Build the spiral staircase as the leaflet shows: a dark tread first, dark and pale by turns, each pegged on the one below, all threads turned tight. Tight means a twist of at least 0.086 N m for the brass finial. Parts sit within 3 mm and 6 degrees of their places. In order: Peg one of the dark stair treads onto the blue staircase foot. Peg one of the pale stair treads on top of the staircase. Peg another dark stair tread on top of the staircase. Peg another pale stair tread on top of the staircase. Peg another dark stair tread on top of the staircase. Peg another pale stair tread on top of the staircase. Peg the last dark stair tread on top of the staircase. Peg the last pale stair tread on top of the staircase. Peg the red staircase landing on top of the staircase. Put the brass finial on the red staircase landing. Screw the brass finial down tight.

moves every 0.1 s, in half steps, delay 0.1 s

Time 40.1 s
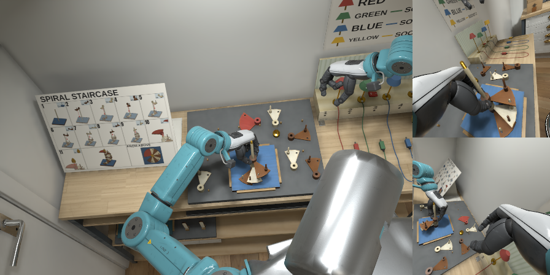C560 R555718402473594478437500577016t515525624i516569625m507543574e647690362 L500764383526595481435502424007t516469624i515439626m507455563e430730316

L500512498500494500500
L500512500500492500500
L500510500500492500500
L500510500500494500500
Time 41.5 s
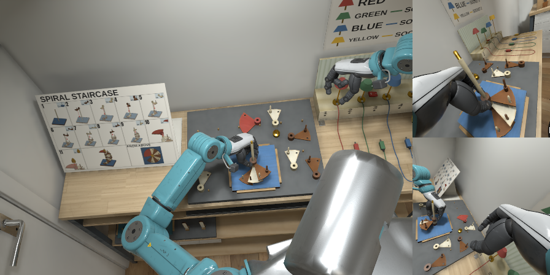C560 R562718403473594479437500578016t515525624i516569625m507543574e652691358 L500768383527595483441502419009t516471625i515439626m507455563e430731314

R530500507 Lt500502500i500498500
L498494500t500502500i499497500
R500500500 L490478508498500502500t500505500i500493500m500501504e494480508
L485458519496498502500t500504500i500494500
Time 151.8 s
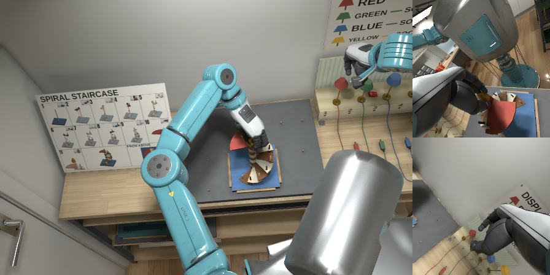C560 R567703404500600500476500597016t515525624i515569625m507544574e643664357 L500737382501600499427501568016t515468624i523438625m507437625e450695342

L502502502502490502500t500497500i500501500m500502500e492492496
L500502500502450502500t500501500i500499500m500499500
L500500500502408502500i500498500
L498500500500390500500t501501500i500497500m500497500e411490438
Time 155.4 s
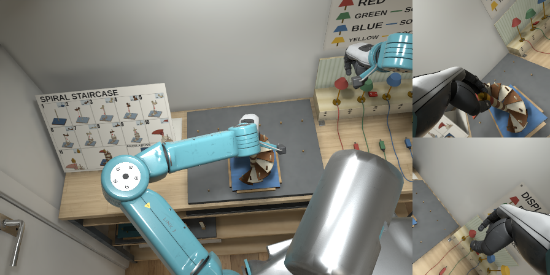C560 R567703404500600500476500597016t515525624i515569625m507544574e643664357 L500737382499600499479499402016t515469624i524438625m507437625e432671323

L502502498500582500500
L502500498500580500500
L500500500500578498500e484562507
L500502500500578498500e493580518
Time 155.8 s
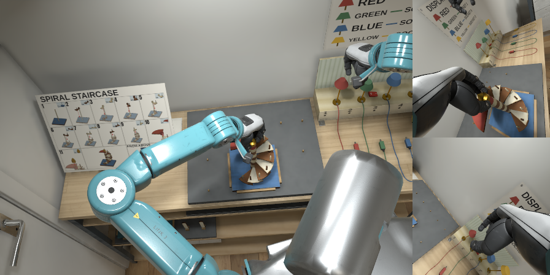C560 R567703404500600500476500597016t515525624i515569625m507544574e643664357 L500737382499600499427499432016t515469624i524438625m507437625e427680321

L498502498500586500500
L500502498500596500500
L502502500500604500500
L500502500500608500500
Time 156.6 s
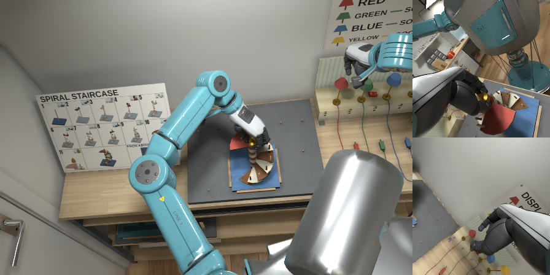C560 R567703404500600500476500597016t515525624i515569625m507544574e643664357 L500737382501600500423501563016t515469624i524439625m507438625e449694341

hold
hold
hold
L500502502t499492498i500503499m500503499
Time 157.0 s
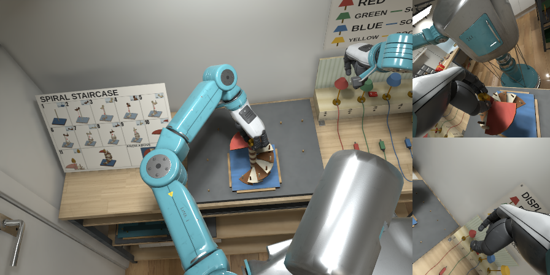C560 R567703404500600500476500597016t515525624i515569625m507544574e643664357 L500737382501600500427501568016t516469624i524439625m507438625e450694341

L498502504500490502500t500497499i500501500m500501500
L498502502500450502500t500501500i500499500m500499500e455496474
L500502500502408500500m500499500
L498500500502390500500t501501500i500498500m500498500e409490438
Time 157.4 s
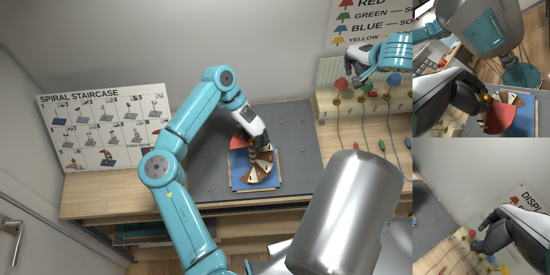C560 R567704404500600500476500597016t515525624i515569625m507544574e643664357 L500737382499600500412499548018t515471624i524438625m507437625e441694336

L498498500500388498500
L500498500500392498500e437470441
L502498500502400498500e456446446
L500498500502408498500m500501499
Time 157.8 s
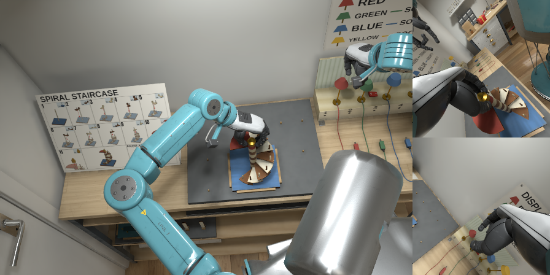C560 R567703404500600500476500597016t515525624i515569625m507544574e643664357 L500738382499600499405498470021t516471624i524436625m507435625e428687324

L500496498502416498500
L502498498502420500500e503448486
L502498500500422500500e516446497
L502500500500422498500m500501500
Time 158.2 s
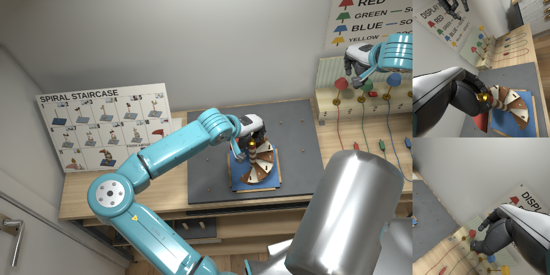C560 R567704404500600500476500597016t515525624i515569625m507544574e643664357 L500737382499600500440499420021t516471624i524436625m507435625e428675321

L500498500500420500500e531468519
L500500500500408500500
L500500502502394500500e570468547
L502500502502388500500i499501500m500501500
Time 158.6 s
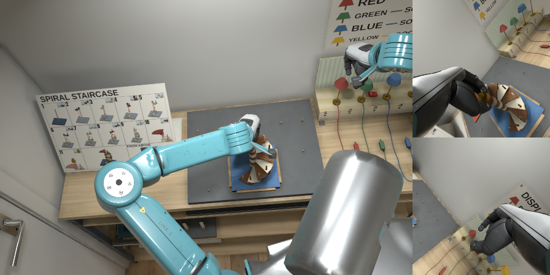C560 R567703404500600500476500597016t515525624i515569625m507544574e643664357 L500737382500600499500499400021t516471624i524436625m507435625e438669328

L502500500500386500500e594480554
L500500500500384502500
L500500500500388502500e590502544
L502500500498424500500
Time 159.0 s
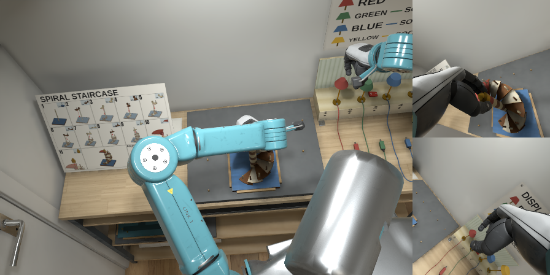C560 R567704404500600500476500597016t515525624i515569625m507544574e643664357 L500737382500600500574500433021t516472624i523437625m507436625e457667338

L502500498498468500500
hold
Li501500500
Lt499499500i501500500m500501500
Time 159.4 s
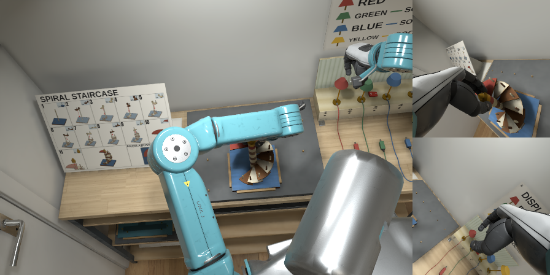C560 R567703404500600500476500597016t515525624i515569625m507544574e643664357 L500737382500600500588500453021t516472624i524436625m507436625e460667340

Lt499496500m500504500
L500500500500502500500
L500500500500504500500t500496500m499500500
L500500500500504500500t501493498i499504499m499503498
L500500500500508500500t502483494i498509497m499508496
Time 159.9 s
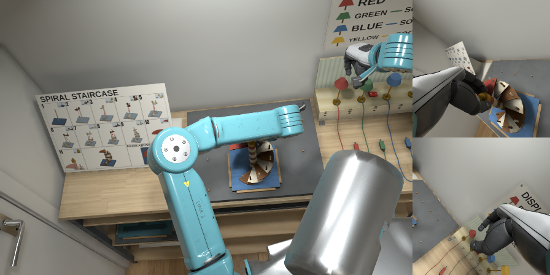C560 R567703404500600500476500597016t515525624i515569625m507544574e643664357 L500737382500600500587500451018t515469624i524436625m506437625e460667339

L500500500500514500500t502477491i498512496m500512495
L500500500500544500500t501483494i498509497m500509497
L500500500500580500500t501483494i498509497e439490469
L500500500500600498500t501482494i498510497m499509496
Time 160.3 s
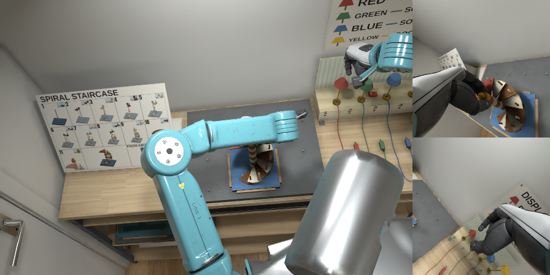C560 R567703404500600500476500597016t515525624i515569625m507544574e643664357 L500737382499600500566500425015t516467624i524437625m506438625e453666336

L502500498498606498500t501479492i498512496m500511495
L502500498500606500500t502476491i498513496m500512495e416518450
L500500498500606500500t502475490m500512495
L500500498500598498500i498513496
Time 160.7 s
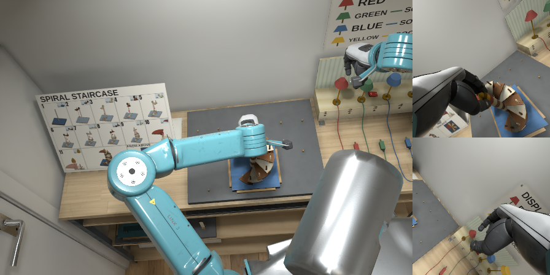C560 R567703404500600500476500597016t515525624i515569625m507544574e643664357 L500737382499600500504500400014t516467624i524438625m506439625e439668328

L500502498498590498500t501476490e456514464
L502502498500586500500
L502502498500580500500
L500502500500576500500e482556503
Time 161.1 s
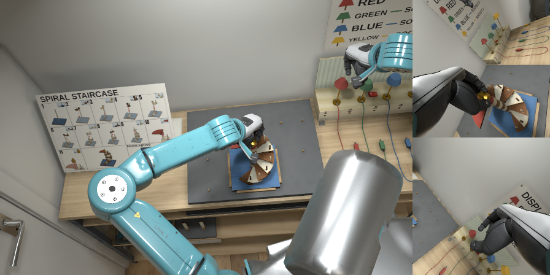C560 R567703404500600500476500597016t515525624i515569625m507544574e643664357 L500737382499600500436499423014t516467624i524438625m506439625e428674320

L500502500498582500500e489588518
L500504498498590500500e503602530
L500504498498596500500t500479492i498512496m500511496
L500504498500602500500t499476490i497513495m500512495
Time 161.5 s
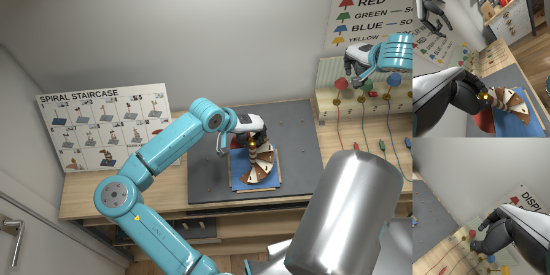C560 R567703404500600500476500597016t515525624i515569625m507544574e643664357 L500737382500600500403500476013t517467624i524438625m506439624e429692326

L502502498500608500500m500511495
L500504498498608502500
L500504498498594502500i498514495
L500502498500560502500t495476490e551492534
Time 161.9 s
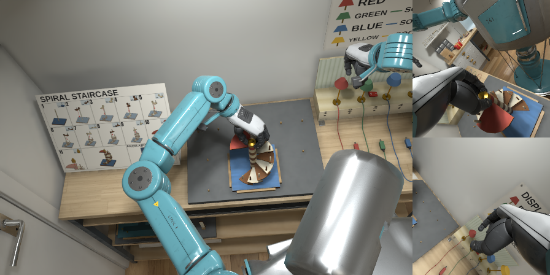C560 R567704404500600500476500597016t515525624i515569625m507544574e643664357 L500737382501600500412501548013t520467624i523437625m506441624e443696338

L500502496500532504500
L498502496500520504500
R500500500 L498500500500494500500t492476490m500509496
hold
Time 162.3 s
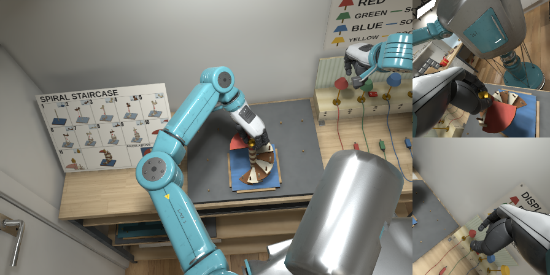C560 R567704404500600500476500597016t515525624i515569625m507544574e643664357 L500737382501600500419501558013t520467624i524437625m506440624e446695340

L500500500500496500500
hold
hold
Lt492476490
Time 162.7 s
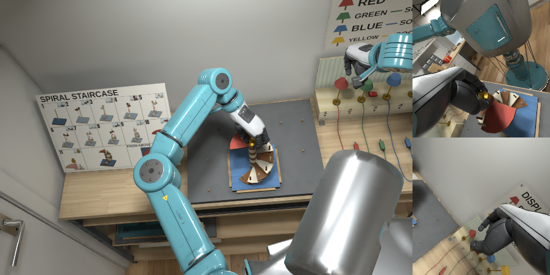C560 R567704404500600500476500597016t515525624i515569625m507544574e643664357 L500737382501600500417501556013t519467624i524437625m506440625e446695339

Lt496485494i499509497m500507497
Lt499496499i500502499m500502499
Lt500501500i500499500m500499500
Lt500501500i500498500m500498500
Lt499501500i500498500m500497500
Lt499502500i500498500m500497500
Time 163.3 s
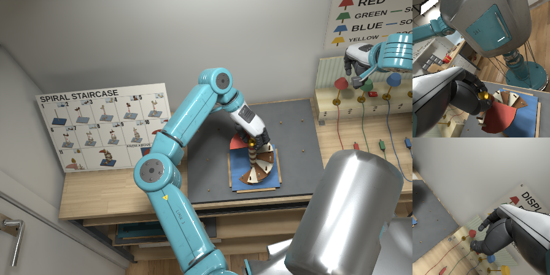C560 R567704404500600500476500597016t515525624i515569625m507544574e643664357 L500737382501600500418501557018t519470624i524435625m506438625e446695339

Lt498505500i500496500m500494500
Lt497505500m500494500
Lt497504500i499498500
hold
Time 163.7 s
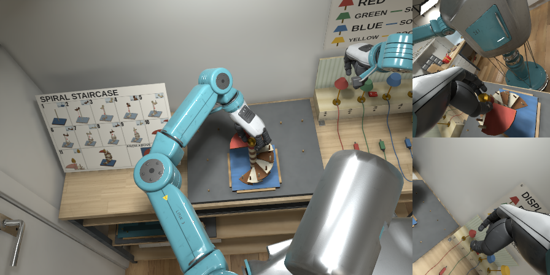C560 R567704404500600500476500597016t515525624i515569625m507544574e643664357 L500737382501600500418501557028t517475624i524431625m506432625e446695339

L498498500
Lt499500500
L500498500
L500498500
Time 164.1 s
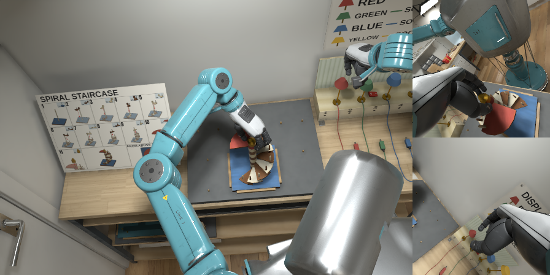C560 R567704404500600500476500597016t515525624i515569625m507544574e643664357 L500736382501600500418501557029t515475624i523431625m506431625e446695339

L500490500
L500474500
L498460500500494502500
L490456500498474504500
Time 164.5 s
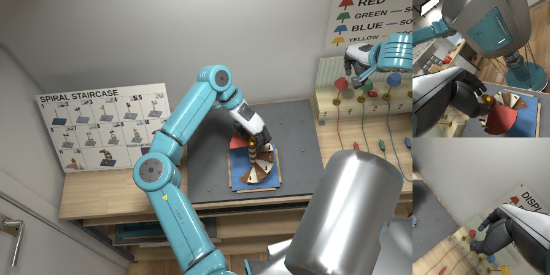C560 R567704404500600500476500597016t515525624i515569625m507544574e643664357 L500731382501600500417500555029t515475624i523431625m506431625e446693339

L482462501494452504500e467474479
L476472501490440504500e459478472
L474480501488438503500e457486468
L474486501488436501500e454490464
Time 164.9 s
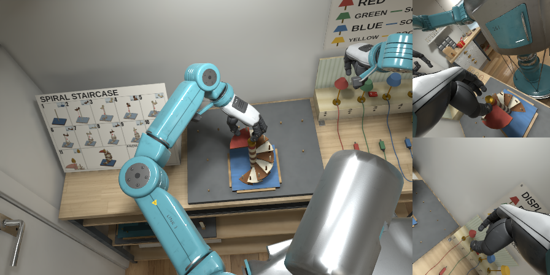C560 R567704404500600500476500597016t515525624i515569625m507544574e643664357 L495725382498600494402500518029t515475624i523431625m506431625e438689333

L472488503488436499500e454492460
L472488501490436498500e456490458
L472488501490436498500e458490456
L472490501488434497500e460490454
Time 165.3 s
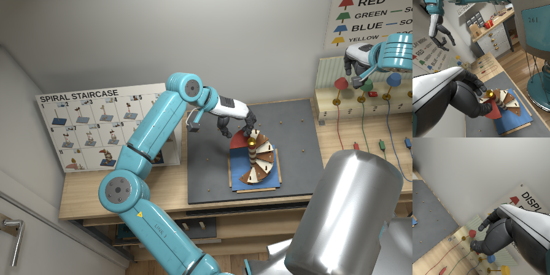C560 R567703404500600500476500597016t515525624i515569625m507544574e643664357 L490723382503599487403500476029t515475624i523431625m506431625e430687327

L472492501490434494500e462488452
L472492499490436492500e464484447
L472490499492436492500
L470492499492436490500
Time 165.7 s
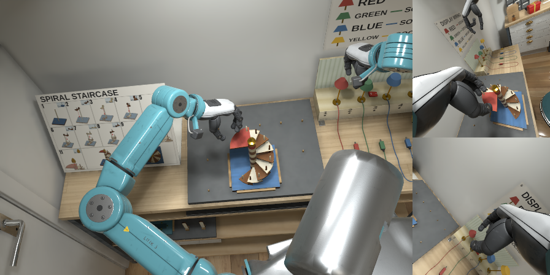C560 R567703404500600500476500597016t515525624i515569625m507544574e643664357 L484720382517597483429500429029t515475624i523431625m506431625e421683314

L472494499494436490500
L474494497496440490500
L478492497496448490500
L482494499496458492500
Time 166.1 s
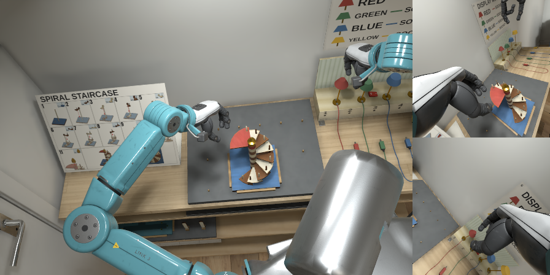C560 R567704404500600500476500597016t515525624i515569625m507544574e643664357 L479719382530595490466501406029t515475624i523431625m506431625e416682304

L486498501498468494500
L492500500500484498500
hold
L502500500500500500500
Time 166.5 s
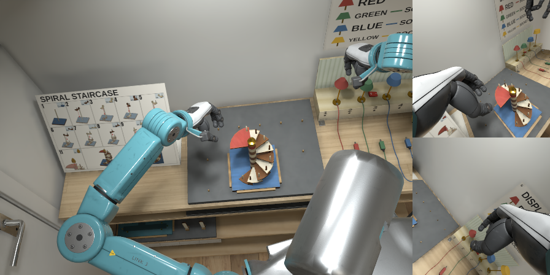C560 R567704404500600500476500597016t515525624i515569625m507544574e643664357 L477719382534594494480500402029t515475624i523431625m506431625e415682302

hold
hold
L500500498
hold
hold
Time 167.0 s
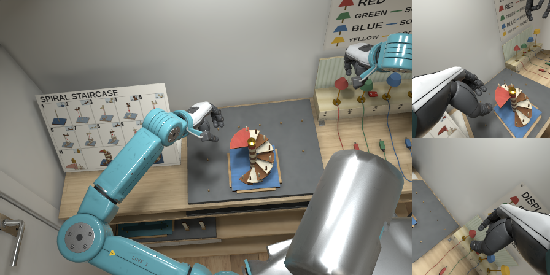C560 R567704404500600500476500597016t515525624i515569625m507544574e643664357 L477719382534594494480500402029t515475624i523431625m506431625e415682301

hold
hold
hold
hold
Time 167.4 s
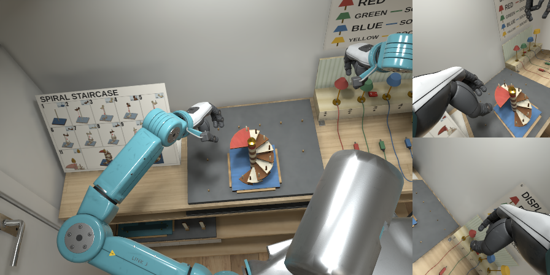C560 R567704404500600500476500597016t515525624i515569625m507544574e643664357 L477719382534594494480500402029t515475624i523431625m506431625e415682301

hold
hold
hold
hold
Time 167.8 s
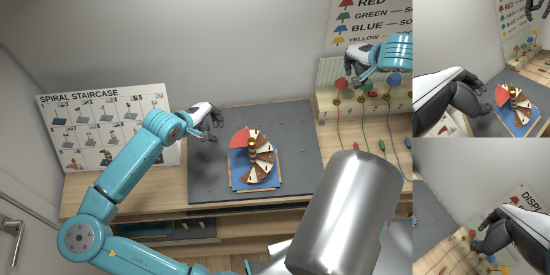C560 R567704404500600500476500597016t515525624i515569625m507544574e643664357 L477719382534594494480500402029t515475624i523431625m506431625e415682301

done
